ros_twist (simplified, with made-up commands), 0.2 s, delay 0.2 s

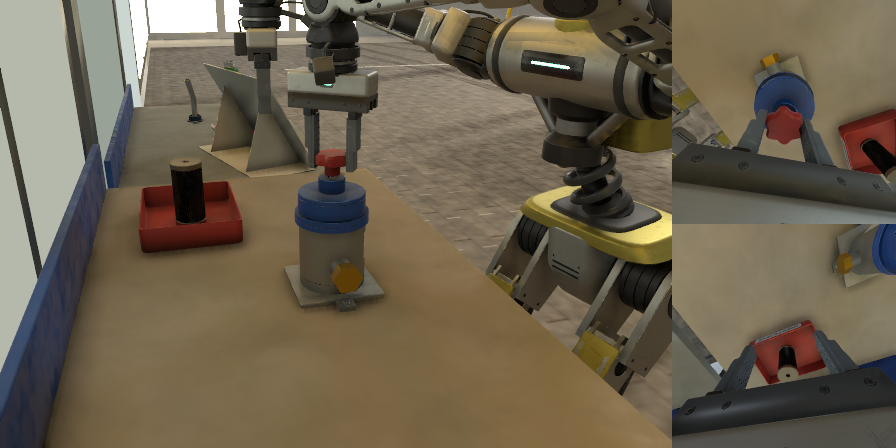R 449 -301 230, 0 0 -100, 36 93 0, 79. L 448 -52 192, 0 0 -100, 67 -74 0, 44. Base. Camera 806 635 417, -43 -82 -38, -88 47 1

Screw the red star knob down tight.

right_twist: {linear: {x: 0.000, y: 0.000, z: 0.000}, angular: {x: 0.00, y: 0.00, z: 0.00}}
right_gripper: {position: 0.079}
left_twist: {linear: {x: 0.000, y: 0.000, z: 0.000}, angular: {x: 0.00, y: -0.04, z: -2.12}}
left_gripper: {position: 0.034}
cmd_vel: {linear: {x: 0.000, y: 0.000}, angular: {z: 0.00}}
